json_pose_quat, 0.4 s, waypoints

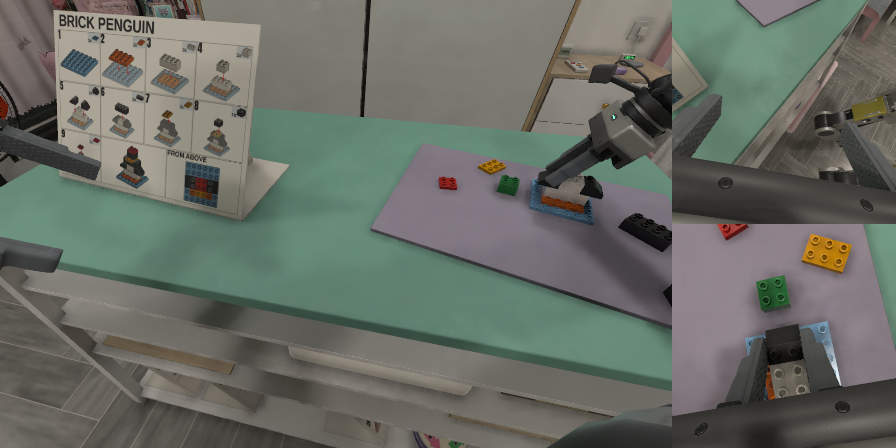R 388 -564 61, 39 31 -87, 63 -77 0, 30. L 413 100 181, -8 -78 -62, -99 16 -7, 110. Base. Camera 117 -33 355, 68 -30 -67, -40 -92 0
{"right": {"position": [0.388, -0.564, 0.061], "rotation": [0.086, -0.910, -0.325, -0.243], "gripper": 0.030}, "left": {"position": [0.413, 0.100, 0.181], "rotation": [0.312, 0.572, -0.693, 0.308], "gripper": 0.110}, "base": [0.000, 0.000, 0.000]}

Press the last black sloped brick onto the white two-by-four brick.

{"right": {"position": [0.387, -0.564, 0.060], "rotation": [0.085, -0.911, -0.324, -0.243], "gripper": 0.043}, "base": [0.000, 0.000, 0.001]}
